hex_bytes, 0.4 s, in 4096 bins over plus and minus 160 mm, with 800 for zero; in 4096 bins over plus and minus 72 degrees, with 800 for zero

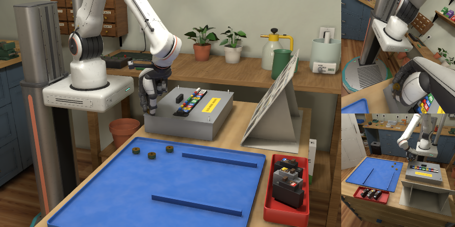R -84 505 1358, -1 100 1, -32 -1 95, 18, tips 18 46 176, 34 83 177, 8 86 177, -14 60 80, -31 59 72. Base. Camera 599, -1 36 93, 100 2 0

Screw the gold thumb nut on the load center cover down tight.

8047FA80280480F408D588277DE8117F881E81080D7FE80F8027D98B58147DB89A800800800
